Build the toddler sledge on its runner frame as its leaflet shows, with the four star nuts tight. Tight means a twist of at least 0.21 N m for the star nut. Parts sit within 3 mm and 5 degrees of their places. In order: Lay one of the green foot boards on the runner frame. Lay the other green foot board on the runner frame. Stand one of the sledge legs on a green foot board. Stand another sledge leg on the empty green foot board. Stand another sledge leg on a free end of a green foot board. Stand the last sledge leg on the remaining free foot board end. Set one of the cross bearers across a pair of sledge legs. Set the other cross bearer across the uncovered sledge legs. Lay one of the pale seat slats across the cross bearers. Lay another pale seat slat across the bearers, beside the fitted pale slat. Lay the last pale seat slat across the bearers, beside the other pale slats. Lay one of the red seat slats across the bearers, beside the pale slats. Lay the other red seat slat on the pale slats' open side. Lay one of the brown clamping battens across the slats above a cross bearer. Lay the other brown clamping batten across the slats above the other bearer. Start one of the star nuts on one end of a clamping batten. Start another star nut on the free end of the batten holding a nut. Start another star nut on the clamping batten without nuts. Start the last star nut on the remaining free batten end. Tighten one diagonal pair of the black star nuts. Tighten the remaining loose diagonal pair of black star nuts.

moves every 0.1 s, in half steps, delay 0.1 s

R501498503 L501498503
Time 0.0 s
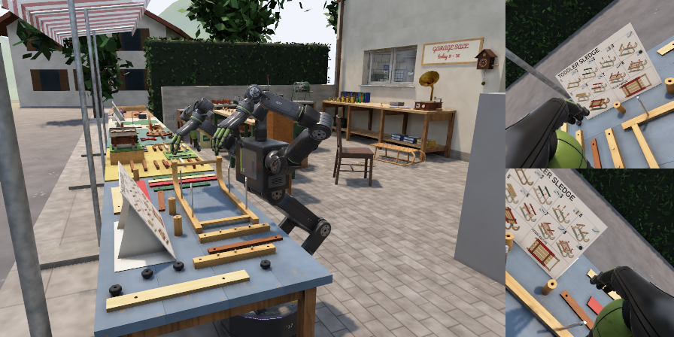C515 R427580637501600500415501448096t515488623i521606624m504606625r487607622l472604602e419549720 L480564577501600500585500552096t515512623i521394624m504394625r487393622l472396602e570545590

R501494503 L501494503
R499486502e500488500 L501486503e500488500
R499474502e500474500 L499474504e500474500
R501462503e500464500 L498462503e500464500
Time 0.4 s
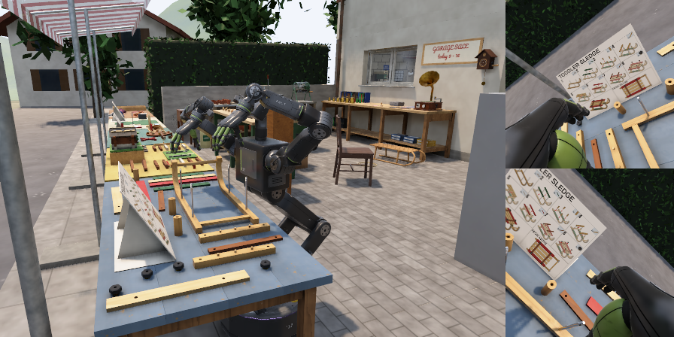C515 R427578637501600500415501448096t515488623i521606624m504606625r487607622l472604602e419548719 L480562577501600500585499552096t515512623i521394624m504394625r487393622l472396602e570544590

R501454503e501460498 L499452502e499458502
R501448503e503456499 L501446503e498456503
R501452503e503456499 L501450503e499458502
R501458503e500460500 L501456503e500460500
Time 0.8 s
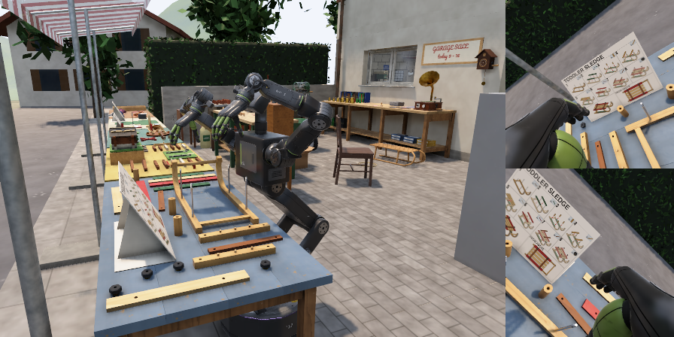C515 R427568637501600500415501448096t515488623i521606624m504606625r487607622l472604602e419540719 L480552577501600500585499552096t515512623i521394624m504394625r487393622l472396602e569535591

R499462502e498462499 L501462503e501462498
R499460502e498460499 L501460503e501462498
R499458504e500458500 L499458502e501460498
R499456504e500458500 L501454503e500458500
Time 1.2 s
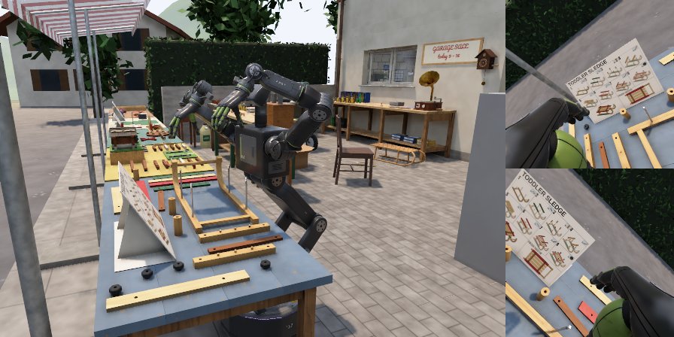C515 R427560637501600500415501448096t515488623i521606624m504606625r487607622l472604602e419531719 L480543577501600500585499552096t515512623i521394624m504394625r487393622l472396602e569527591

R501456503e500458500 L499456504e500458500
R501456503e501458498 L499456504e500458500
R502458504e500458500 L501458503e501460498
R501458503e500458500 L501458503e501460498
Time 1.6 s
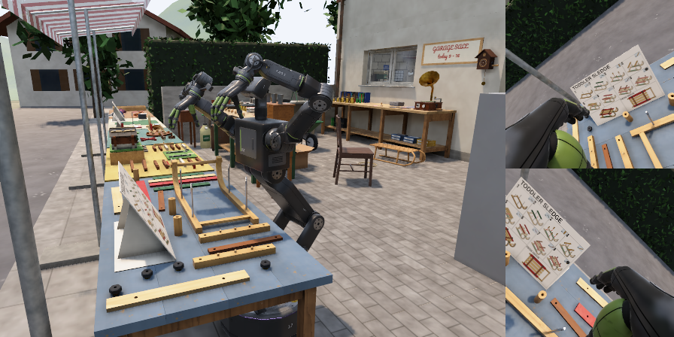C515 R427551637501600500415501448096t515488623i521606624m504606625r487607622l472604602e419522719 L480534577501600500585499552096t515512623i521394624m504394625r487393622l472396602e569517591

R501456503e500458500 L502456504e500458500
R501458503e500460500 L502456504e500460500
R502460504e500460500 L502458504e501462498
R501464506e497462501 L499464504e502464497
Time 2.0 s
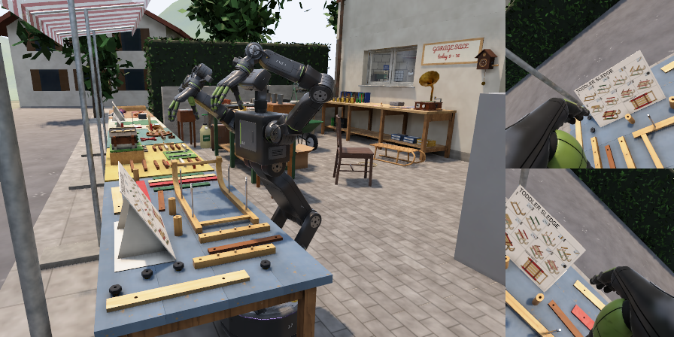C515 R427542637501600500415501448096t515488623i521606624m504606625r487607622l472604602e419513719 L480525576501600500585499552096t515512623i521394624m504394625r487393622l472396602e569509591

R499474504e496470499 L499476504e503470495
R501488503 L501488503
hold
R502498504
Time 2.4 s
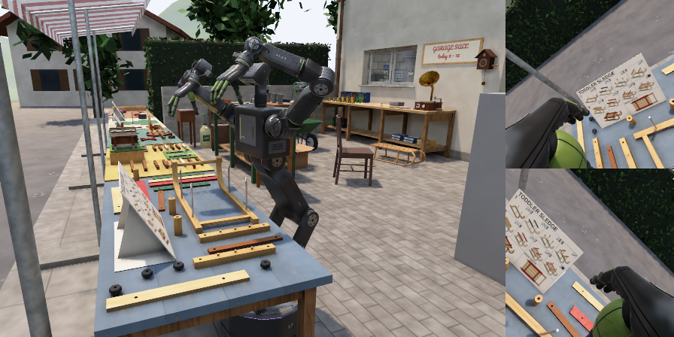C515 R427538637501600500415501448096t515488623i521606624m504606625r487607622l472604602e418507720 L479522576501600500585499552096t515512623i521394624m504394625r487393622l472396602e570503590

hold
hold
hold
B497499506
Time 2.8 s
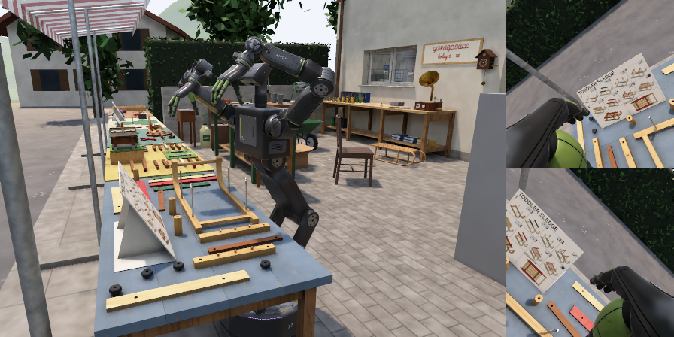C515 R427538637501600500415501448096t515488623i521606624m504606625r487607622l472604602e419507720 L480522576501600500585500552096t515512623i521394624m504394625r487393622l472396602e570503590

B491497518
B483494531
B476491544
B471488555
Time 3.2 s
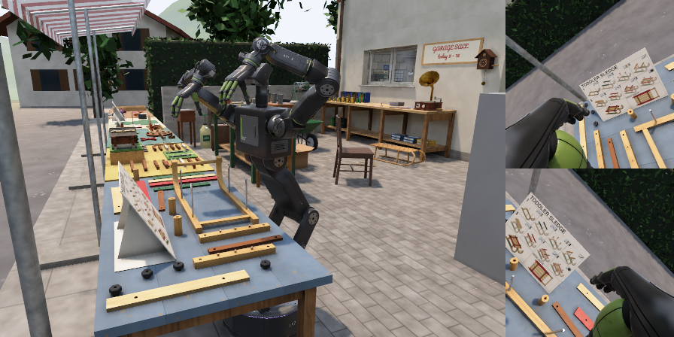C515 R434538635501600501418501442096t515488623i521606624m504606625r487607622l472604602e420507718 L490522577501600500582499557096t515512623i521394624m504394625r487393622l472396602e578503596

B467486564
B463484570
B461483574
B461483576
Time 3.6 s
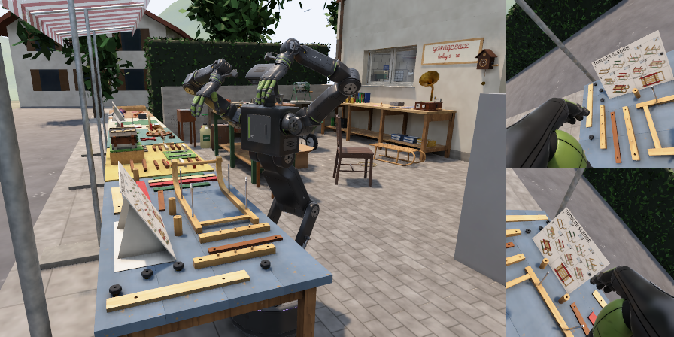C515 R457538634501600501431501427096t515488623i521606624m504606625r487607622l472604602e425507712 L523521589500600500569499572096t515512623i521394624m504394625r487393622l472396602e603503621

B462483575
B463484571
B466486564
B471488556
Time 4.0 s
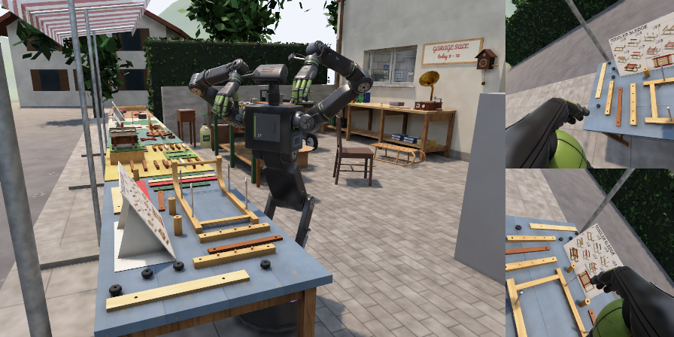C515 R481538637500600501449501414096t515488623i521606624m504606625r487607622l472604602e433507706 L555521608500600500552500586096t515512623i521394624m504394625r487393622l472396602e626503657

B477491546
B483493534
B489496520
hold
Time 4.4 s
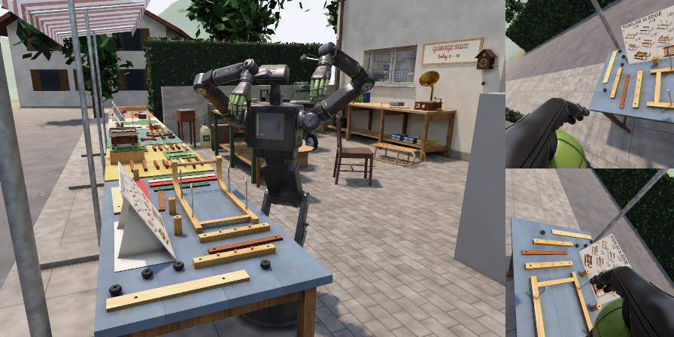C515 R494538642500600501460501408096t515488623i521606624m504606625r487607622l472604602e439507703 L572521622500600500540500591096t515512623i521394624m504394625r487393622l472396602e637503682

hold
hold
hold
hold
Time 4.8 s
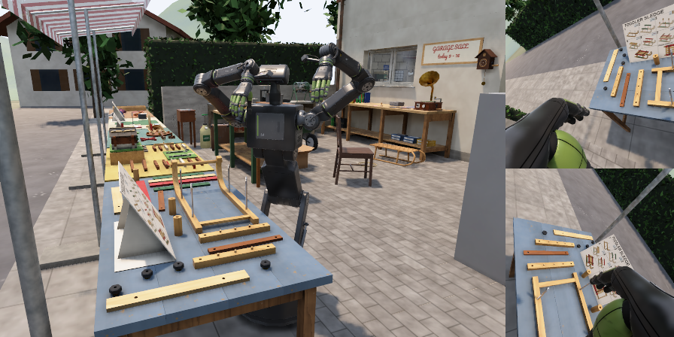C515 R494538640500600501460501408096t515488623i521606624m504606625r487607622l472604602e440507703 L572522621500600501540499592096t515512623i521394624m504394625r487393622l472396602e638503684

hold
hold
hold
hold
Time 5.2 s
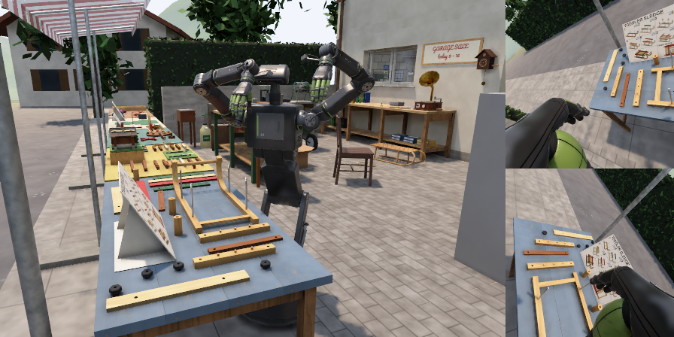C515 R494538641500600501460501408096t515488623i521606624m504606625r487607622l472604602e440507703 L572521622501600500540500592096t515512623i521394624m504394625r487393622l472396602e638503684

hold
hold
Ri501500500r500487501l500497502
Ri502500500m501500500r500460494l502476507 L498496506
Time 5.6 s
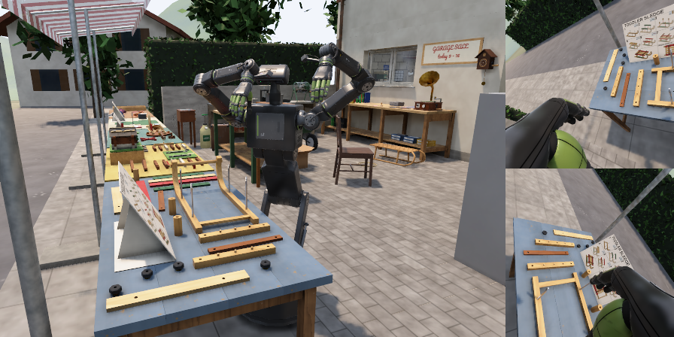C515 R494538641500600501460501408096t515488623i521606624m504606625r487606622l472604602e440507703 L572522621501600500540499592096t515512623i521394624m504394625r487393622l472396602e638503684

Ri502500500m502500500r502439468l506444494
Rm502500500r503450451l507440465
Rr502476457l504463454
Rr501495479l501492467
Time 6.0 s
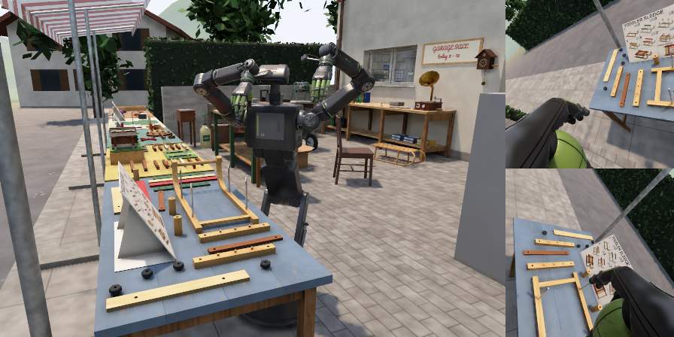C515 R494538641500600501460501408096t515488623i523606624m506606625r490541582l478540584e440507703 L572521622501600500540499592096t515512623i521394624m504394625r487393622l472396602e638503684

Rl500501486
Rt500502501i500497501m500498500r500501494l501501495
R493494510t500512501i500485501m500488500r500501495 L504494501
R487490520500498500500t500511501 L512490496500502500500
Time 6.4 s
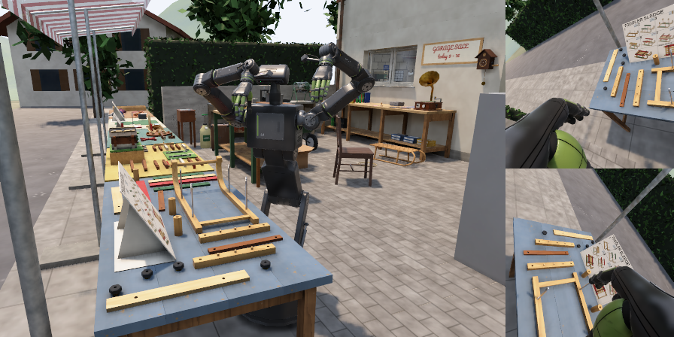C515 R494538641500600501460501408096t515489623i523604625m506605625r490540568l479539561e440507703 L572521621501600500540499592096t515512623i521394624m504394625r487393622l472396602e638503684

R470490538500494500500t500513501i501489500m500488500 L527502489500506500500
R453494557500490500500t500512500i501491500m500488500 L541522477499510502500
R438498572500486500500t500511500i500496500m500489500 L545550475497510501500
R432498582500484500500t500504500i500496500m500495500 L540576479498508499500
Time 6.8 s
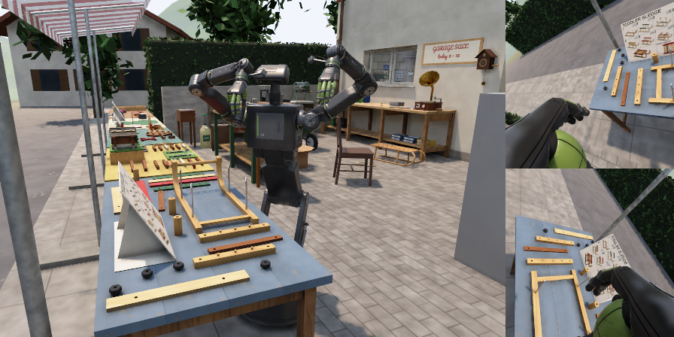C515 R487536650500600500465501406066t515506625i524586626m506588625r490540566l479539560e433508709 L579524617500600500545500589096t515512623i521394624m504394625r487393622l472396602e641507683

R428498587500484500500t500501500i499500500e428530584 L529590485
R426498588500486500500t500512499i500493500m500495499r500500498l500500498 L520596492500502500500
R426498588500486500500t500501500i500499500m500499500r500500499l500500499 L512598496500502500500
R428500587500484500500t501514498i500492499m500491498r500500498l500500498 L508600498
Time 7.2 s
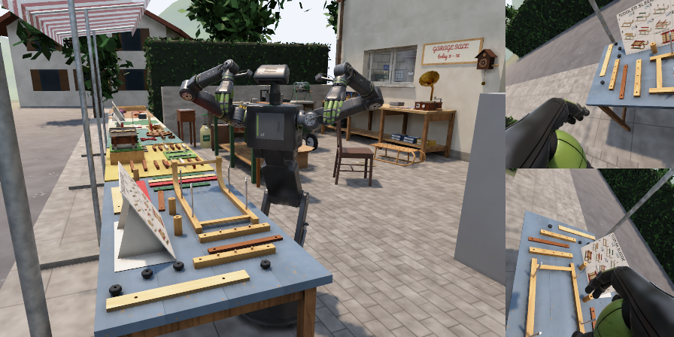C515 R471536668500600499476499403053t515515624i523582626m506582625r490540565l479539559e417515727 L585545614500600500548500588096t515512623i521394624m504394625r487393622l472396602e650524679

R430500585500484500500t500495500i500501499m500501500r500500501l500500501 L504596501
R428498584502484501500i500502500 L502590504
R427498586502484501500 L501570503501500498500
R427498586501484498500 L499548502
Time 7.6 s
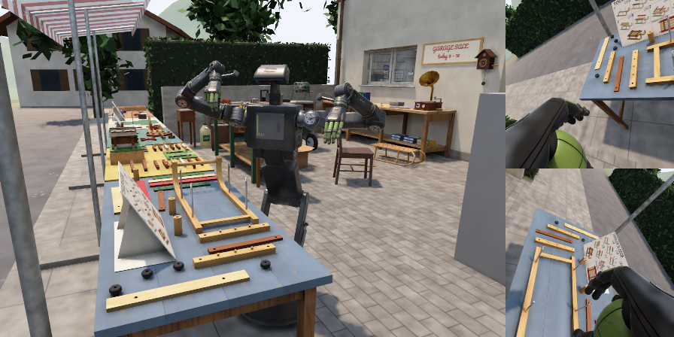C515 R456536686500600499488499401055t515512624i524582625m506582625r490540566l479539559e407527747 L585565614499600500549501587096t515512623i521394624m504394625r487393622l472396602e653549673

R427498586501484498500t500499500 L502524504
R427498586500484500500 L501508506
R428500587499486502500
R430500585500486500500
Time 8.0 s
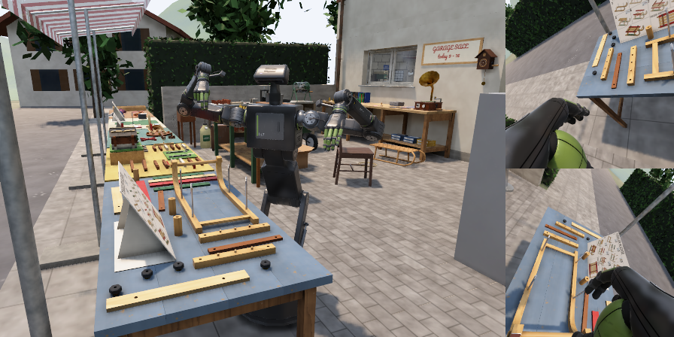C515 R440536704501600499500499400057t515511624i524583625m506583625r490540566l479539560e405540768 L585570614500600500549500587096t515512623i521394624m504394625r487393622l472396602e651561670

R430498585502484501500
R429498583502484501500
R443500565500488500500
R461500544500492500500
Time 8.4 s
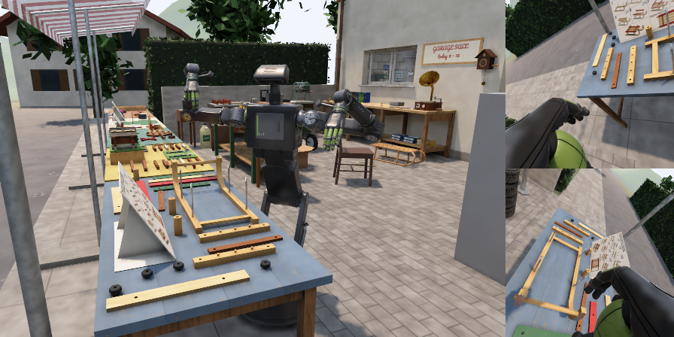C515 R425536722501600499510499401057t515511624i524583625m506583625r490540566l479539560e408551783 L585570614500600500549500587096t515512623i521394624m504394625r487393622l472396602e651561670

R474498533502494501500
R477498528502494501500
R475500527500494500500
R472500532500494500500e512502525 Le502500501
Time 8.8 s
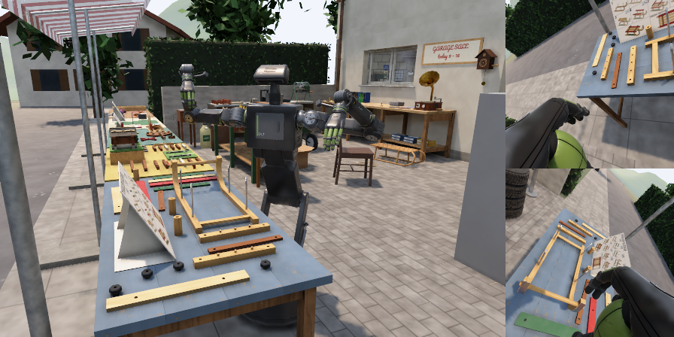C515 R419536729501600499516499401057t515511624i524583625m506583625r490540566l479539560e410554787 L585570614500600500549500587096t515512623i521394624m504394625r487393622l472396602e651561670

R460502546500492500500e525496543 Le502500501
R450502558501490503500e535488556 Le502500501
R443508568499488502500e541486561 Le502500501
R438520576500486500500e545484558
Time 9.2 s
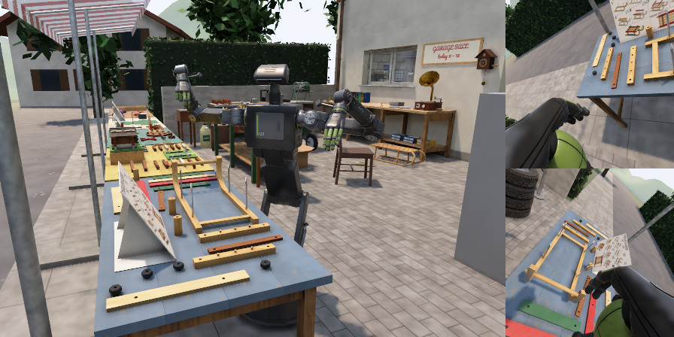C515 R410537740501600499522499403057t515511624i524583625m506583625r490540566l479539560e415553796 L585570614500600500549500587096t515512623i521394624m504394625r487393622l472396602e651561670

R435536577500486500500e553482561
R439550570499488502500e557476559
R446566560501490503500e555478551
R455582550501490503500e549480542
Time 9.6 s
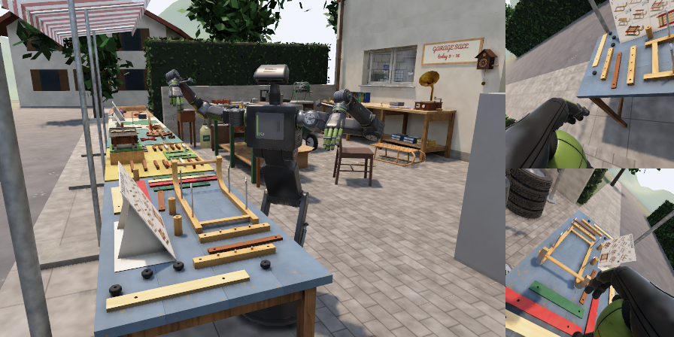C515 R396546756502600498531498405057t515511624i524583625m506583625r490540566l479539560e427549809 L585569614500600500549500587096t515512623i521394624m504394625r487393622l472396602e651561670

R466592537501492503500e545490534
R476600525 L499500497
R486606515500496500500
R494606506
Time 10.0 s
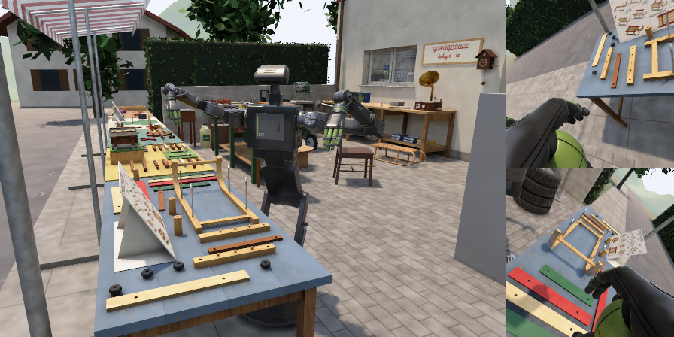C515 R390567764502600499536498407057t515511624i524583625m506583625r490540566l479539560e436548816 L585570614500600500549500587096t515512623i521394624m504394625r487393622l472396602e652560670

R497608501
R499608497
R499606497
R499606497
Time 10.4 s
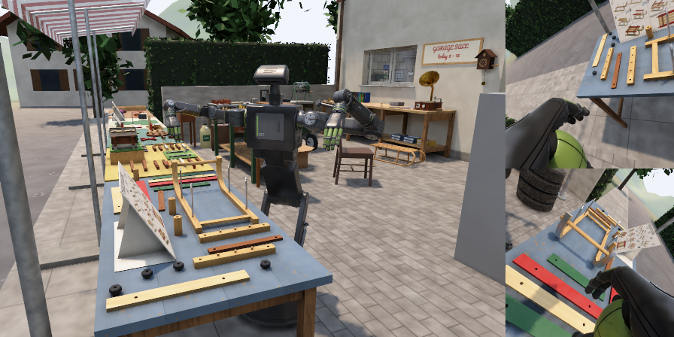C515 R389591764502600498537498407057t515511624i524583625m506583625r490540566l479539560e440555819 L585569614500600500549500587096t515512623i521394624m504394625r487393622l472396602e652560670

R501608498
R501608498
R499604497
R499598497
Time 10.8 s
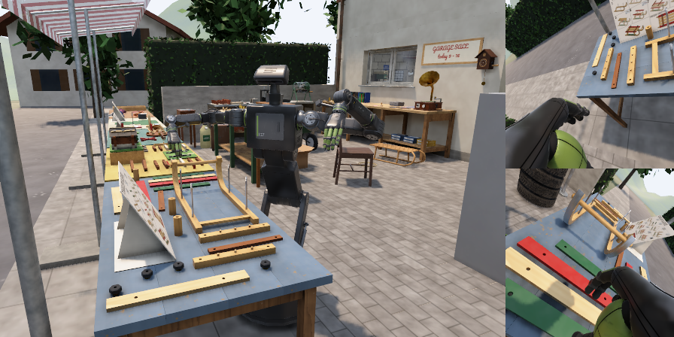C515 R389615765502600498537498407057t515511624i524583625m506583625r490540566l479539560e441561820 L585569614500600500549500587096t515512623i521394624m504394625r487393622l472396602e652560670

R501582498
R501558498
R499532497
hold
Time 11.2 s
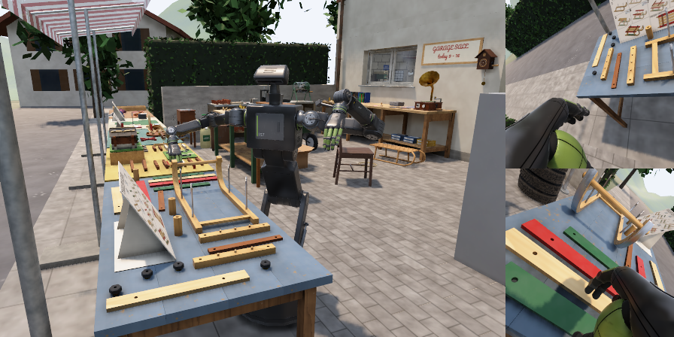C515 R389631764502600498537498407057t515511624i524583625m506583625r490540566l479539560e440566818 L585569614500600500549500587096t515512623i521394624m504394625r487393622l472396602e652560670

R501500498
R501498498502500501500
hold
hold
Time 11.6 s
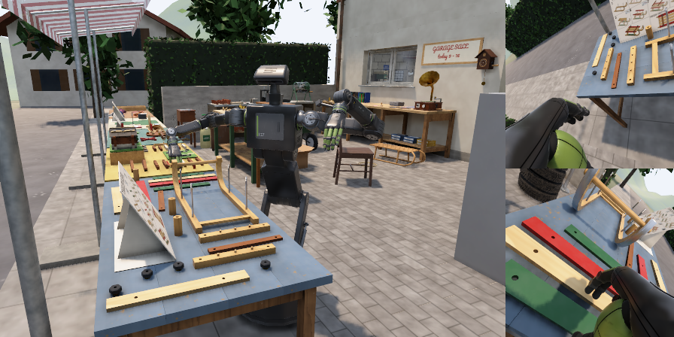C515 R389632764501600499537498407057t515511624i524583625m506583625r490540566l479539560e440566818 L585569614500600500549500587096t515512623i521394624m504394625r487393622l472396602e652560670

R500498500
hold
R500496500 L501498496
hold
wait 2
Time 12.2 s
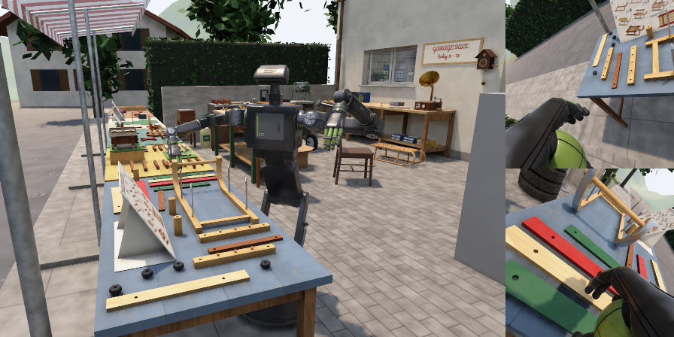C515 R389631765501600499537498407057t515511624i524583625m506583625r490540566l479539560e440566818 L585569614500600500549500587096t515512623i521394624m504394625r487393622l472396602e652559671

R501512498
R501528498
R499542497501500503500
R499552497
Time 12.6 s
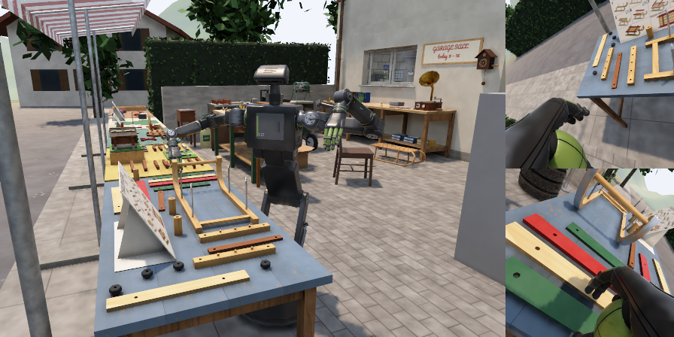C515 R389635764501600499537498407057t515511624i524583625m506583625r490540566l479539560e439567818 L585569614500600500549500587096t515512623i521394624m504394625r487393622l472396602e652559671

R499544497
R501530498
R501514498
Rm500502501
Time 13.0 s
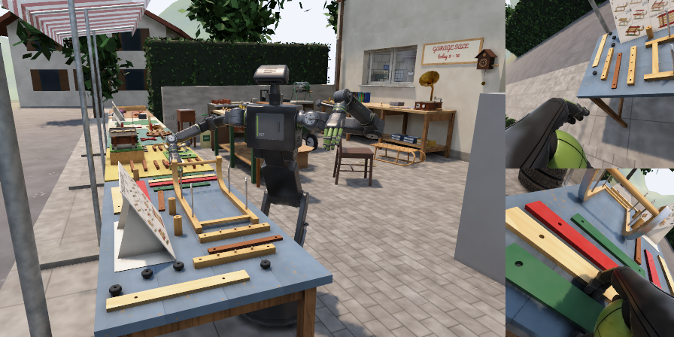C515 R389643764500600499537499407057t515510624i524583625m506581624r490540566l479539560e438570816 L585569614500600500549500587096t515512623i521394624m504394625r487393622l472396602e652559671

Rt500501500m501503501
hold
Rt500506500i500495500m501497501
Rm500496501 L498500499
Ri500495500m500495500
Ri500495500m499500500
